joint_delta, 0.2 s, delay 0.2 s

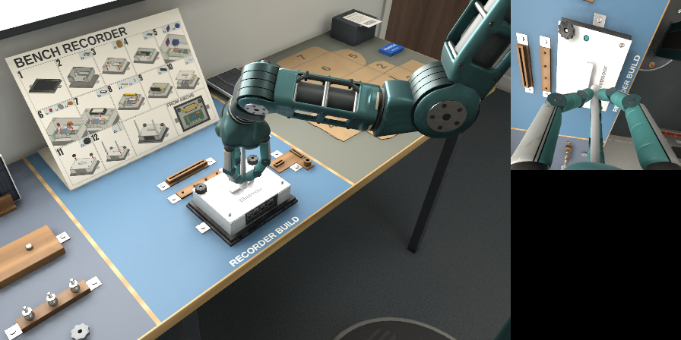R joints -41 11 86 -35 -76 -120, 424 214 908, 1 -1 -100, -96 29 -1, 5, tips 0 -12 152, 9 5 152, -9 5 152. Torso joints 836. Base. Camera -83 643 1486, 56 -51 -65, -67 -74 1

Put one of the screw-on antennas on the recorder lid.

R415533444479472578495t500513493i484491490m515491491 B500500500
